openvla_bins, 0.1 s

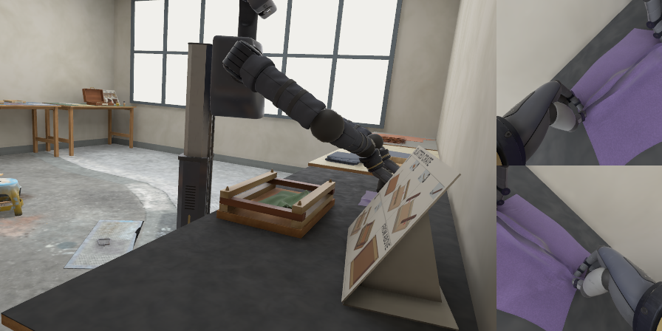R 494 139 1294, -9 98 19, 93 15 -33, 0, tips 15 37 123, 17 53 124, 7 45 63, -10 43 56, -22 41 51. L 592 112 1488, -7 98 17, -82 -15 55, 0, tips 16 -40 122, 17 -56 124, 7 -45 63, -10 -42 56, -22 -42 51. Base. Camera 1160, 8 -98 -19

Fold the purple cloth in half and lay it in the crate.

128 128 128 128 128 128 0 128 128 128 128 128 128 128 128 128 128 128 128 128 128 128 128 128 128 128 128 128 0 128 128 128 128 128 128 128 128 128 128 128 128 128 128 128 128 128 128
